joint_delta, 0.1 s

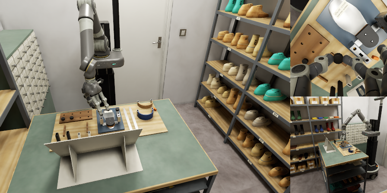R joints 18 33 9 106 -20 49 -57, 582 -101 151, 0 0 -100, 77 63 0, 19, tips 0 -23 176, 30 95 176, 0 19 178, -30 98 175. Torso joints 863. Base. Camera 1594 -71 858, -80 25 -55, 27 96 4

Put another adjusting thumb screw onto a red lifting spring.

R515512555483450516322485t500507497i500500500m500490496r500500500 B500500500
